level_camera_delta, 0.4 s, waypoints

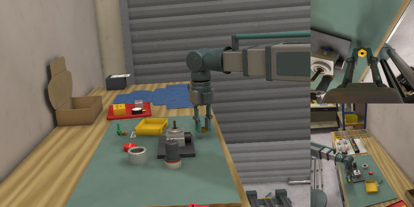R 133 392 1097, 0 100 0, 95 0 30, 22. Camera 447, -2 26 96, 100 8 0

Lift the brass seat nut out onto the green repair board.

R502523501500503500489
